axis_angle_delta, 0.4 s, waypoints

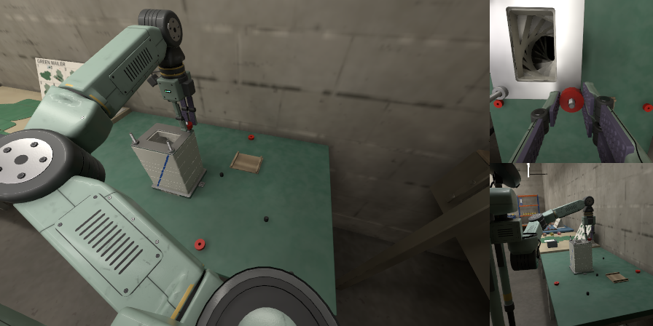R 657 345 254, 0 0 -100, 100 1 0, 30. Base. Camera 234 23 571, 67 20 -71, 28 -96 0

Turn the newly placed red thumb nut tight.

position: 0.0 0.0 -0.1; rotation: 0.00 0.00 -1.00 55.8; gripper: 0.0
base: 0.0 0.0 0.0
